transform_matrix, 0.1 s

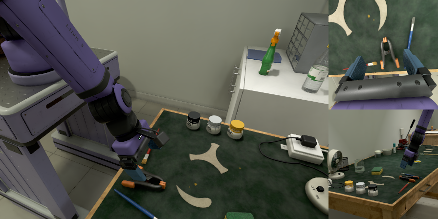R 745 -225 102, 38 8 -92, 0 -100 -9, 93. Camera 904 -515 505, -29 76 -58, 93 36 1
matrix: 0.924 0.004 0.381 0.745 -0.029 -0.996 0.081 -0.225 0.380 -0.086 -0.921 0.102; gripper: 0.093

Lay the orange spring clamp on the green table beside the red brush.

matrix: 0.925 0.005 0.380 0.728 -0.029 -0.996 0.083 -0.219 0.379 -0.088 -0.921 0.134; gripper: 0.094
